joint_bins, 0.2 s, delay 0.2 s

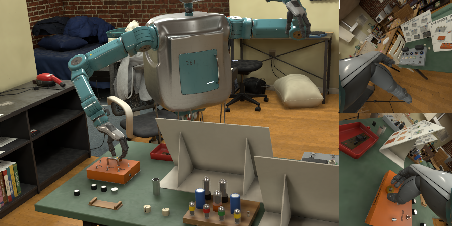R joints -45 62 26 103 93 -40 -48, 298 -476 75, -1 -1 -100, 86 50 -1, 28, tips 15 26 124, 24 69 125, 7 69 126. L joints 82 58 -29 119 76 -115 45, 415 315 492, 0 0 -100, -100 0 0, 96, tips 15 12 123, 21 -106 124, 4 -106 125. Torso joints 389. Base. Camera 1996 -953 807, -88 37 -31, 41 91 -6

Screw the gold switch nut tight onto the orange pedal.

183 139 81 98 142 79 59 81 128 128 128 128 129 128 128 128 128 128 128 128 128 128 128 128 255 128 128 128 128 128 128 128 128 128 128 128 128 128
